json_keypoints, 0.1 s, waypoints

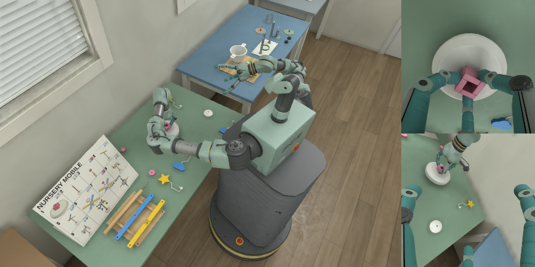R 450 -118 320, 62 65 -45, 78 -57 25, 142, tips 0 -82 147, 71 41 147, -71 41 147. L 576 195 80, 1 0 -100, -36 -93 0, 32, tips 0 26 146, 17 -10 144, -22 -14 146. Base. Camera -297 736 1298, 45 -42 -79, -68 -73 0
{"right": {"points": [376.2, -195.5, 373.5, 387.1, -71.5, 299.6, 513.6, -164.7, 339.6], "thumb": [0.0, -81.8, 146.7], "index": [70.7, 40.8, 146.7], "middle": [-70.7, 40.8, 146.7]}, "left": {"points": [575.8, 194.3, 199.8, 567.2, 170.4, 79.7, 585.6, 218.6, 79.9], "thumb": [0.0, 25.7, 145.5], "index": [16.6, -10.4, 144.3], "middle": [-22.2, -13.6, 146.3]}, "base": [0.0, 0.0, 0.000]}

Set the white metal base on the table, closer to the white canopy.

{"right": {"points": [376.1, -196.4, 373.3, 387.1, -72.3, 299.4, 513.5, -165.5, 339.5]}, "left": {"points": [501.0, 147.2, 204.8, 494.2, 130.1, 84.8, 507.2, 164.9, 84.9], "thumb": [0.0, -0.1, 131.7], "index": [-8.3, 2.8, 127.5], "middle": [8.3, 11.9, 122.2]}, "base": [0.1, 0.0, 0.000]}
